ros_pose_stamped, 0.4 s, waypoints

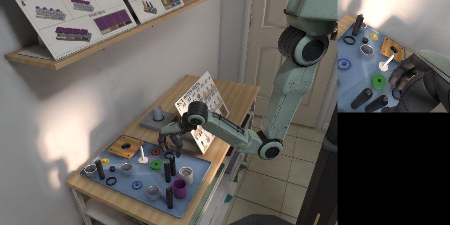R 456 239 150, 0 0 -100, 99 -12 0, 50, tips 19 22 149, 31 91 150, 8 90 150, -13 48 80. Base. Camera -70 902 877, 53 -66 -53, -80 -59 -6
pose: {position: {x: 0.4562, y: 0.2392, z: 0.1501}, orientation: {x: -0.750, y: -0.662, z: -0.002, w: 0.001}}
gripper: {position: 0.0496}
thumb: {thumb_x: 0.0192, thumb_y: 0.0218, thumb_z: 0.1486}
index: {index_x: 0.0308, index_y: 0.0910, index_z: 0.1498}
middle: {middle_x: 0.0081, middle_y: 0.0902, middle_z: 0.1498}
ring: {ring_x: -0.0134, ring_y: 0.0485, ring_z: 0.0797}
base: {forward: 0.0000, left: 0.0000, turn_left: 0.000}

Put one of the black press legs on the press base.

pose: {position: {x: 0.4564, y: 0.2404, z: 0.1278}, orientation: {x: -0.750, y: -0.662, z: -0.002, w: 0.002}}
gripper: {position: 0.0381}
thumb: {thumb_x: 0.0193, thumb_y: 0.0287, thumb_z: 0.1486}
index: {index_x: 0.0308, index_y: 0.0857, index_z: 0.1497}
middle: {middle_x: 0.0081, middle_y: 0.0837, middle_z: 0.1498}
ring: {ring_x: -0.0134, ring_y: 0.0485, ring_z: 0.0805}
base: {forward: 0.0000, left: 0.0000, turn_left: 0.001}
